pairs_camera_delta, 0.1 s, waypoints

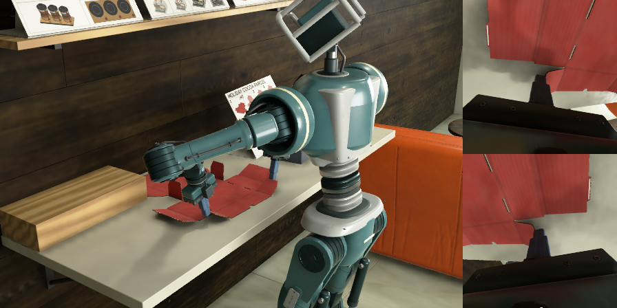R 153 84 2066, -16 98 13, 61 0 79, 0. L -82 186 1801, 18 82 54, 61 -52 60, 0. Base. Camera 830, -1 -94 -34

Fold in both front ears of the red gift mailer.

R: position x=-29 y=-2 z=-41 rotation rx=-3.5 ry=-1.4 rz=+2.7 grip=+1 | L: position x=+30 y=-28 z=+29 rotation rx=+3.0 ry=+1.0 rz=-2.6 | base forward=+0 left=+0 turn_left=+0.0
